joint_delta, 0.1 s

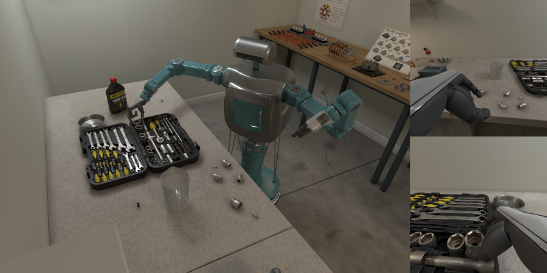R joints 83 88 -76 99 67 -34 82, 587 -495 907, 45 46 -77, 71 -71 -1, 23, tips 15 20 124, 15 72 125, 7 45 63. L joints 86 62 -16 81 97 -101 27, 519 394 1143, -6 -61 -79, -100 9 0, 17, tips 15 -24 124, 15 -70 126, 7 -43 74. Torso joints 192. Base. Camera 1537 647 1807, -67 -47 -57, -57 82 1

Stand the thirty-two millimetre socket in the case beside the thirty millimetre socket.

R500501501501501499500501t500499500i500501500m500500500 L499500500500500500500499t500500500i500501500m500500500 B500500500
